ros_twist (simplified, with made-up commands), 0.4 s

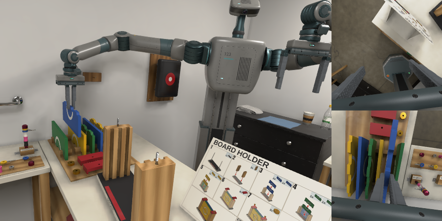R 268 -862 258, -1 -1 -100, 67 -74 0, 14. L 504 134 496, 0 0 -100, 0 -100 0, 128. Base. Camera 1304 -318 551, -97 -4 -24, -6 99 10

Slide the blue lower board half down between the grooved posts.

right_twist: {linear: {x: 0.117, y: 0.155, z: 0.148}, angular: {x: 0.00, y: 0.00, z: -0.04}}
right_gripper: {position: 0.000}
left_twist: {linear: {x: 0.001, y: 0.000, z: 0.000}, angular: {x: 0.00, y: 0.00, z: 0.00}}
left_gripper: {position: 0.128}
cmd_vel: {linear: {x: 0.000, y: 0.000}, angular: {z: 0.000}}
